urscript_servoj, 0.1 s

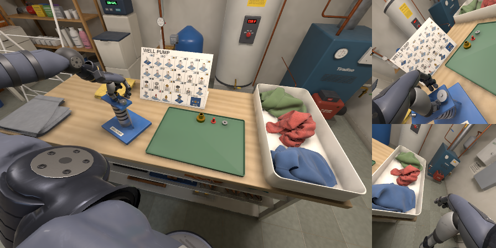R joints -21 123 22 116 89 -47 49, 516 -324 274, 0 0 -100, 100 0 0, 96, tips 15 -12 123, 21 106 124, 4 106 125, -13 107 122, -28 104 102. L joints 56 117 -67 108 107 -41 -8, 369 572 198, 0 0 -100, -100 -3 0, 28, tips 14 -28 123, 24 -71 125, 6 -71 125, -10 -41 66, -21 -39 60. Torso joints 715. Base. Head 36 47. Camera 115 48 586, 55 40 -73, 59 -81 0
servoj([-0.3662, 2.1482, 0.3780, 2.0275, 1.5515, -0.8118, 0.8587]) # right
rq_move(0) # right
set_thumb([0.015, -0.012, 0.123]) # right
set_index([0.021, 0.106, 0.124]) # right
set_middle([0.004, 0.106, 0.125]) # right
set_ring([-0.013, 0.107, 0.122]) # right
set_little([-0.028, 0.104, 0.102]) # right
servoj([0.9690, 2.0399, -1.1708, 1.8857, 1.8677, -0.7140, -0.1465]) # left
rq_move(181) # left
set_thumb([0.014, -0.028, 0.123]) # left
set_index([0.024, -0.071, 0.125]) # left
set_middle([0.006, -0.071, 0.125]) # left
set_ring([-0.010, -0.041, 0.066]) # left
set_little([-0.021, -0.039, 0.060]) # left
set_torso([0.715])
set_base([0.000, 0.000, 0.0000])
set_head([0.6272, 0.8216])

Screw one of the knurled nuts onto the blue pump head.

servoj([-0.3644, 2.1454, 0.3763, 2.0280, 1.5511, -0.8123, 0.8567]) # right
servoj([0.9731, 2.0501, -1.1225, 1.8870, 1.8792, -0.7632, -0.1369]) # left
rq_move(158) # left
set_thumb([0.017, -0.021, 0.124]) # left
set_index([0.024, -0.073, 0.125]) # left
set_middle([0.006, -0.073, 0.125]) # left
set_ring([-0.010, -0.041, 0.065]) # left
set_base([0.000, 0.000, 0.0005])
set_head([0.6256, 0.8216])
